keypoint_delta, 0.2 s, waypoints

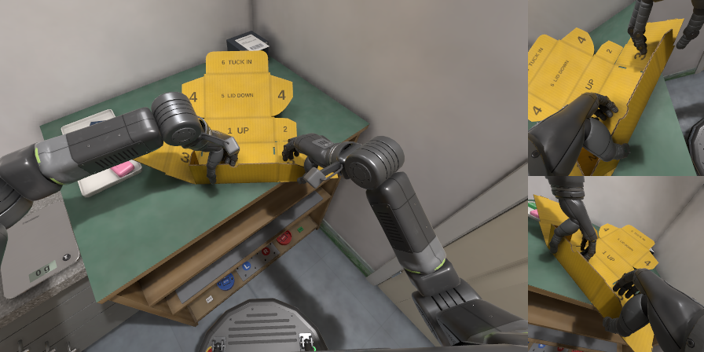R 71 478 363, -26 96 14, -43 -24 87, 52, tips 15 14 124, 21 80 125, 4 80 125, -13 81 121, -28 83 110. L -111 500 374, -10 98 -18, -47 -20 -86, 63, tips 15 -9 124, 21 -88 125, 4 -86 126, -13 -86 122, -27 -84 111. Base. Head -2 52. Camera 1365, -1 82 58, 100 1 0

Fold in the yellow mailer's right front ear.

R498501510505502497497500503t500500500i500500500m500500500r500500500l500500500 L499515502499496496494501487t499496501i501493500m500499500l500500499 B500500500
